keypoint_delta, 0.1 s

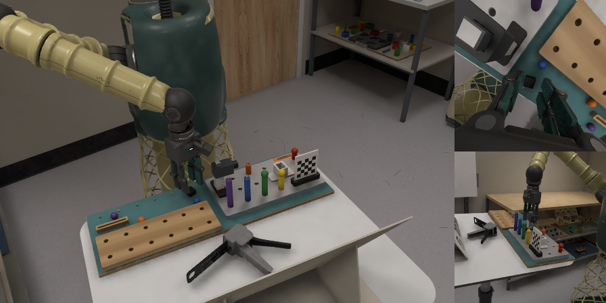R -146 723 873, 0 100 0, -71 0 -70, 37. Camera 785, -3 59 81, 100 6 0

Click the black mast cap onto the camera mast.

R500505500501500500500500500
